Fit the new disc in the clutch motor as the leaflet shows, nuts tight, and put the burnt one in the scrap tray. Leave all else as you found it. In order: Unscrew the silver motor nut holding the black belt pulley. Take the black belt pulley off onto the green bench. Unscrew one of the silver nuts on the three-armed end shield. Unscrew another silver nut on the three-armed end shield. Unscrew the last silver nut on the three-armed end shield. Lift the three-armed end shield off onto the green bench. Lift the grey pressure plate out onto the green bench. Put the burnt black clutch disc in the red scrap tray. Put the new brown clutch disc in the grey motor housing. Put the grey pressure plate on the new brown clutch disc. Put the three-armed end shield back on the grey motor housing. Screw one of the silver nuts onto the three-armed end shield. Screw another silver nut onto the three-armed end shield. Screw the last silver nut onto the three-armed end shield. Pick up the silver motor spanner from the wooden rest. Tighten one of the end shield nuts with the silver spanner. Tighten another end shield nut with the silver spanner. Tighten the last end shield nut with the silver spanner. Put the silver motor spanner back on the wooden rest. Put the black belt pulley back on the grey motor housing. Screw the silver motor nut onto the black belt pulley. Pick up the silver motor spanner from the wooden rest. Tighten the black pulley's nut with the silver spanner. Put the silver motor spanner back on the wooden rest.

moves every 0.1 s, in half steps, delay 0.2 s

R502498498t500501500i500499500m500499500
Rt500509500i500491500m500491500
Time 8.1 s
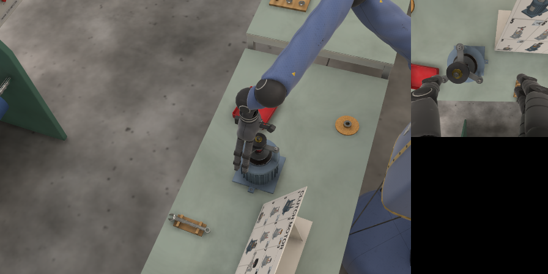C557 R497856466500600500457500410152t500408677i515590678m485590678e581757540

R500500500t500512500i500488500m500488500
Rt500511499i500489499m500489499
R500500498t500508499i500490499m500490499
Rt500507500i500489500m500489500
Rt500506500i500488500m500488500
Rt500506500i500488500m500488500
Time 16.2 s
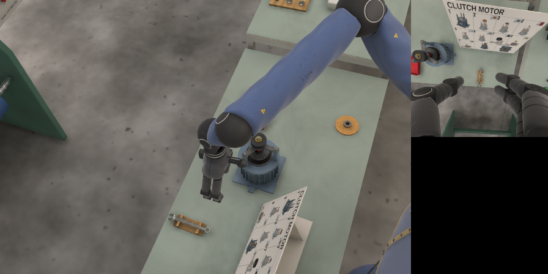C557 R472816414499600500465500406066t500455676i515543678m485543678e569714468

R528526592502464500500e532516569
R532526593502464500500e534518569
R536530592502464498500e536522569
R541534591502462498500e537524567
R544536585502462498500e539524568
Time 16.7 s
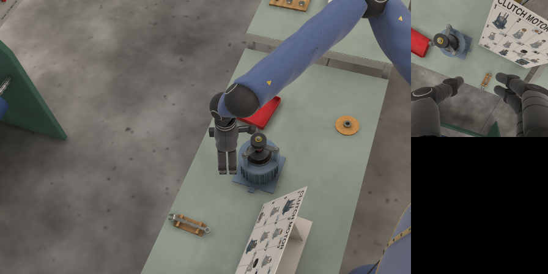C557 R480823440498600501498501400066t500455676i515543678m485543678e578717487

R544536581502464498500e539524564
R546536575500466498500e540526560
R545536567500466498500e539528556
R544534561500468498500e536526551
R542532552500472498500e533524544
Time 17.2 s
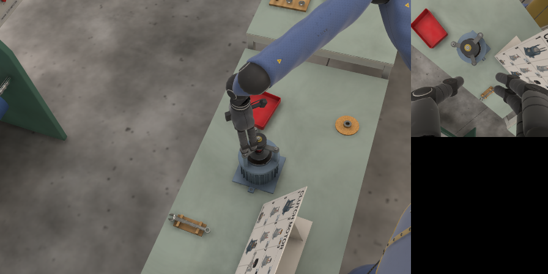C557 R491833463499600500532501405066t500455676i515543678m485543678e590723505

R537528545500476498500e529522540
R532524536500480498500e527522533
R528518527500482498500e522518526
R523514520500486500500
R516508513502492500500
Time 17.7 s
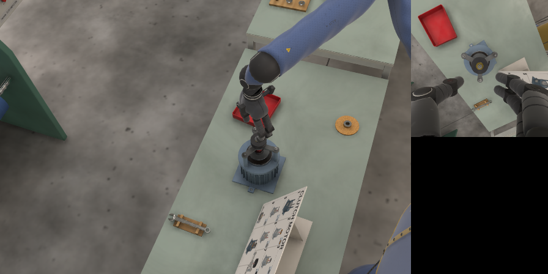C557 R501842477500600500554500416066t500455676i515543678m485543678e600729517

R509504506502496500500
hold
hold
hold
hold
R501498496
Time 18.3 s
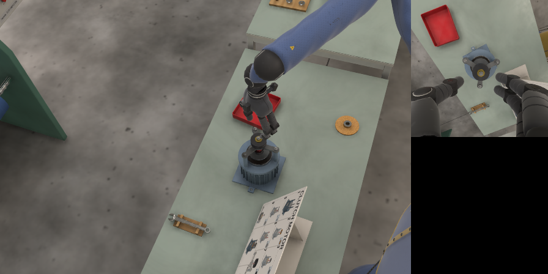C557 R504844480500600500559500419066t500455676i515543678m485543678e603731520

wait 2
R501506496
R501520494
R501538494
R501554494
R501560496
R501558494500500500500
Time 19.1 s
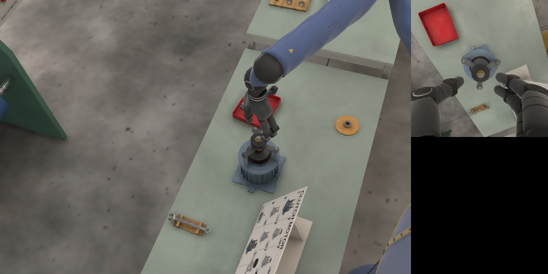C557 R504849479500600500559500419066t500455676i515543678m485543678e601733521

R501546494e484526509
R503534496e489518506
R503520496
R501510496
hold
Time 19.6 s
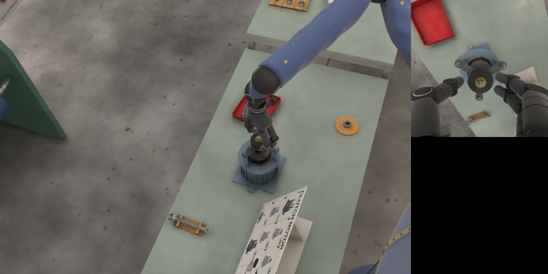C557 R504863479500600500559500419066t500455676i515543678m485543678e597741524

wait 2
Rt500505500i500495500m500495500
hold
Rt500505500
Rt500505500i500496500m500496500
Rt500505500i500496500m500496500
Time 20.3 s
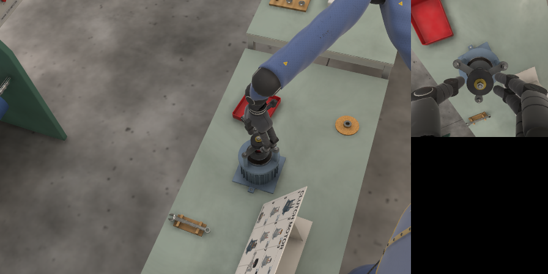C557 R504865479500600500559500419060t500458676i515540678m485540678e597742524

Rt500505500i500496500m500496500
Rt500499500i500496500m500496500
Rt500501500i500501500m500501500
Rt500506499i500497500m500497500
Rt500513498i500493499m500493499
Rt500516496i500489498m500489498
Rm500489498
Rt500516496i500488498m500488498
hold
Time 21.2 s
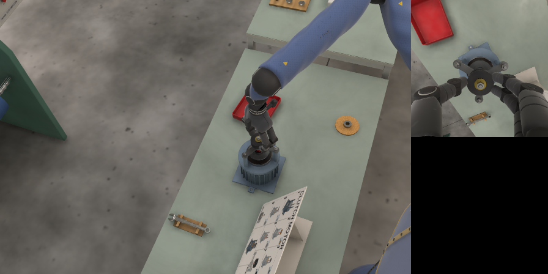C557 R504865479500600500559500419049t500464676i515535678m485536678e597742524

hold
R501498496500492500500m500488497
R501498496500482500500
R501498496500468500500
R501498496500456500500
R501498496500448500500e497488491
R501498496500442500500
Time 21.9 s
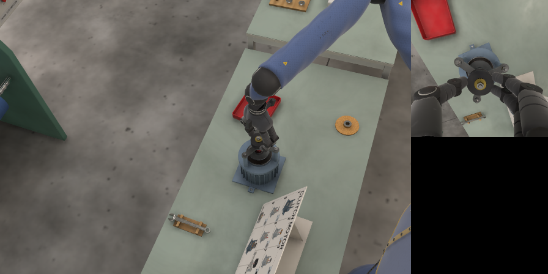C557 R504865479500600500569500428048t500464677i515535678m485535678e597741524

R501498496500440500500
R501498496500440500500
R501498494500444500500e500488490
R501498494500450500500
R501498496500464500500
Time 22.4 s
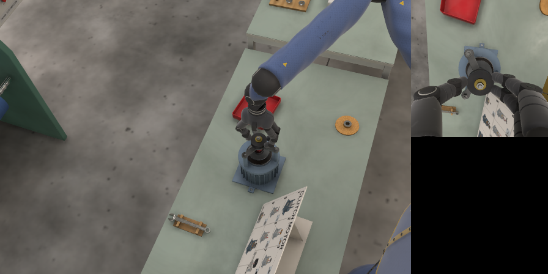C557 R504865479500600500596500473048t500464677i515535678m485535678e596737521

R501498496500478500500
R503498496500490500500
R503498496500496500500
hold
hold
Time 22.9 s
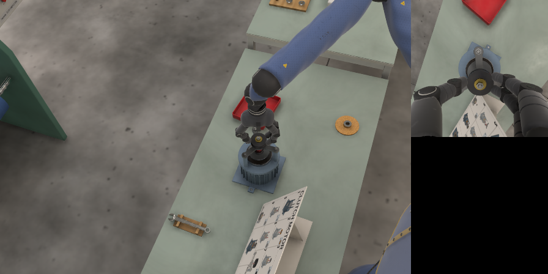C557 R504865479500600500600500502048t500464677i515534678m485535678e596735519

Rt500508498i500494499m500494499
Rt500501500i500499500m500499500
R501498496t500499500i500502500m500502500
Rt500498500i500503500m500503500
Rt500497500i500504500m500504500
R501498496t500493500i500508500m500507500
hold
Ri500505500m500504500
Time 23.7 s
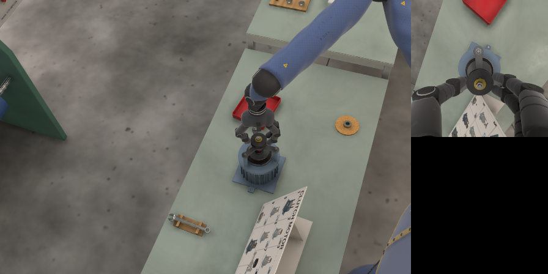C557 R504865479500600500600500502055t500460677i515537678m485538678e596735519

Rt500499500
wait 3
R500488498
R503480496
R511474496
R519474497
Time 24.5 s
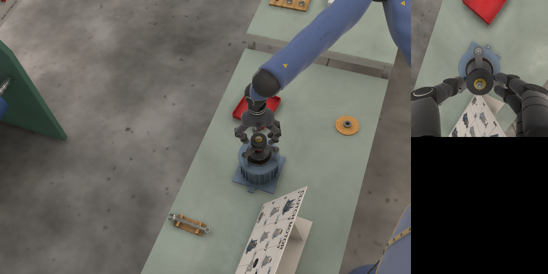C557 R504864479500600500600500502066t500455677i515544678m485543678e596735519

R521482498
R521492498
R513498498
hold
hold
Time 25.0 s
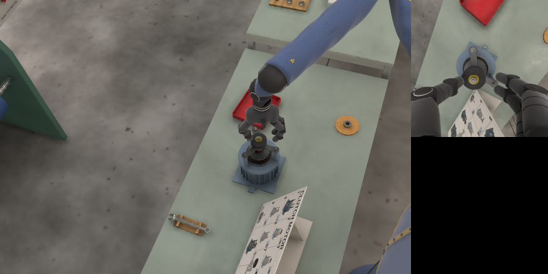C557 R508860479500600500600500502066t500455677i515544678m485543678e601732520

R509502508e509500506
R519504518
R523500508
R519498493
R509498481
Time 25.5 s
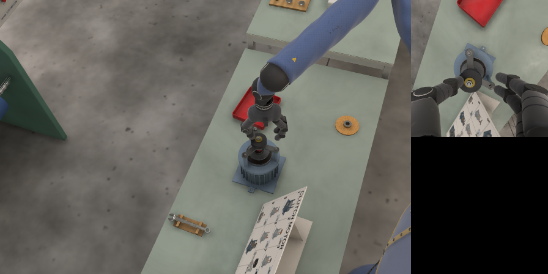C557 R510861481500600500600500502066t500455677i515544678m485543678e604732521

R502498476
R505498474
R512500478t500505499
R517500485t500506499
R520498491t500507499
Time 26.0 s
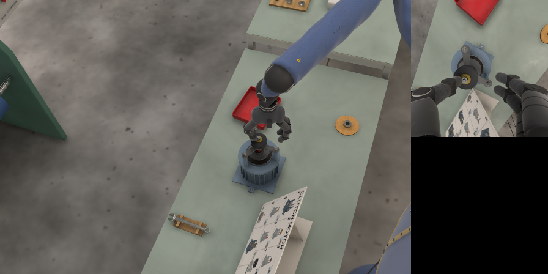C557 R513861478500600500600500502070t500451677i515544678m485543678e604732522

R519500487t500509499
R509500483t500509500
R484498485t500506500
R464496498e472500487
R469496535e492502499
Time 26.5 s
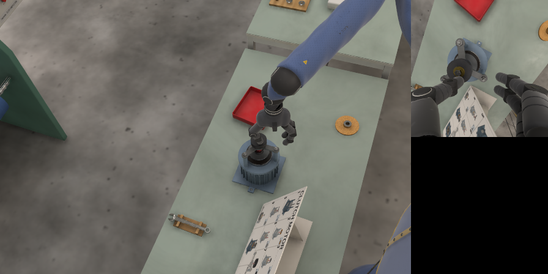C557 R516860474499600500600501502064t500457676i515544678m485543678e606732522

R490496567t500496500e521508518
R523498553e536510525
R542502518t500496501e535506522
R526500488e515502509
R502498476t500499500e492502499
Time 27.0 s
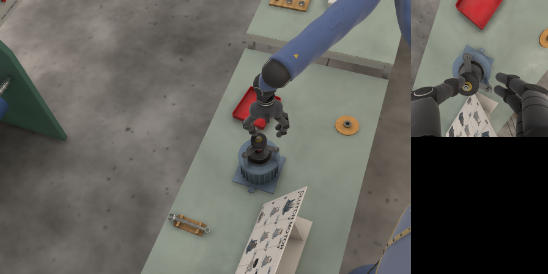C557 R513860484500600499600500502064t500457676i515544678m485543678e607732523

R487500479e481504495
R481500478e481504495
R485498473e481504495
R491496470t500497501e485504495
R499500469
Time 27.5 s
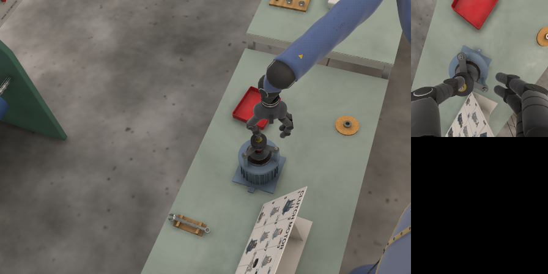C557 R514861482500600501600500500064t500457676i515544678m485543678e606732523

R508502475
R517500483t500504500
R520500489
R519500487t500507499
R509500481t500508499
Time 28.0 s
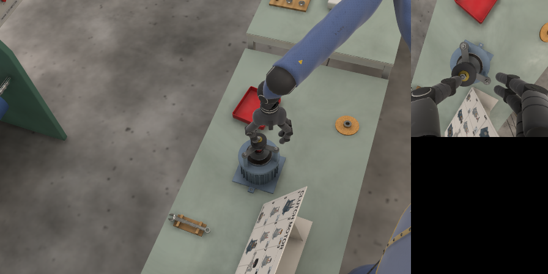C557 R514861476500600500600500502071t500450677i515544678m485543678e605731522

R486496485t500508499
R466492498t500503500
R469494535t500499500e496504501
R492496568t500497500e522506516
R523500553e536508525
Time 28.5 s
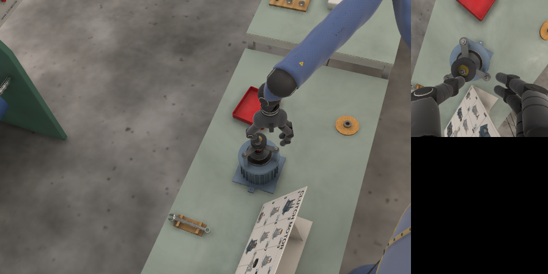C557 R513860474500600500600500502063t500458676i515544678m485543678e602732520

R540502517e535506522
R526502488e514504511
R502498478e494502499
R487498479e483502493
R481498478e481504495
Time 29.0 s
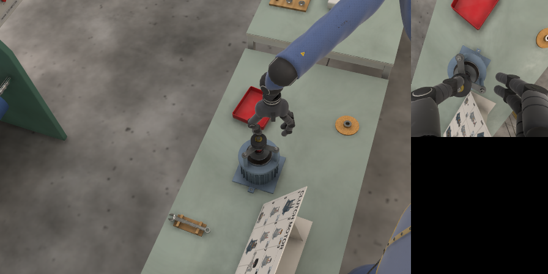C557 R516861484500600499600500502066t500455676i515544678m485543678e609732524

R486498477t500501501e481504495
R492500474e483504495
R503502474t500502501e488504498
R508502475t500504500e496504501
R517500483t500505500e503504505
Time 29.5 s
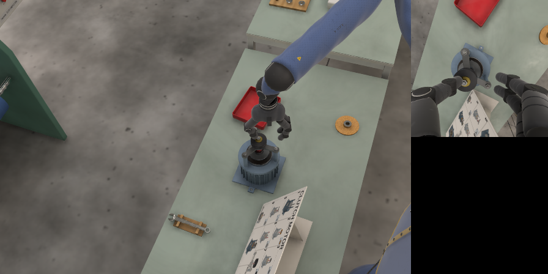C557 R513860479500600500600500501069t500452677i515544678m485543678e605732522

R521500487t500507499e507504507
R519500485t500508499e503502505
R509502481t500509499
R486498485t500507499
R462492495t500502500
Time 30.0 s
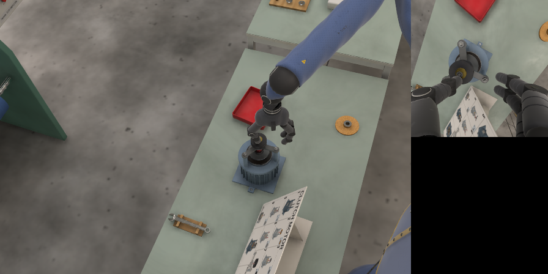C557 R516860475499600500600501503069t500452677i515544678m485543678e606731522

R461492515t500498500
R474496532t500496500
R490498525t500497500
hold
hold
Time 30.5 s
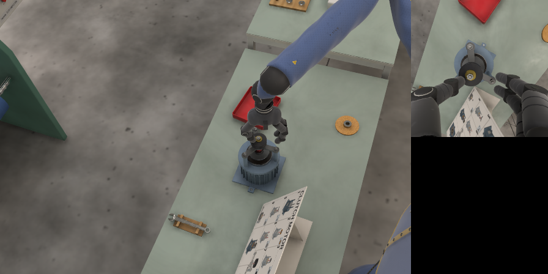C557 R509860477501600500600499502064t500457676i515544678m485543678e602732520

hold
hold
R500498498
hold
R500498498
